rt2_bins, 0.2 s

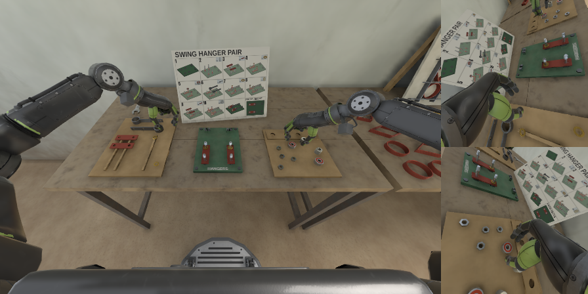R 491 -296 41, 1 -1 -100, 58 81 0, 40, tips 15 19 125, 24 74 126, 6 74 125, -10 41 66, -21 39 59. L 527 204 88, -6 -1 -100, -57 82 2, 34, tips 15 -23 124, 24 -72 125, 6 -72 125, -10 -40 66, -21 -39 59. Base. Head 0 50. Camera 99 -1 463, 64 0 -77, 0 -100 0

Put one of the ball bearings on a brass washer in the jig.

0 128 128 128 128 128 128 148 128 128 128 128 128 128 128 128 128 128 128 128 128 128 128 142 155 122 131 125 183 168 128 127 127 128 127 128 128 127 128 128 128 128 128 128 128 128 128 128 128 128
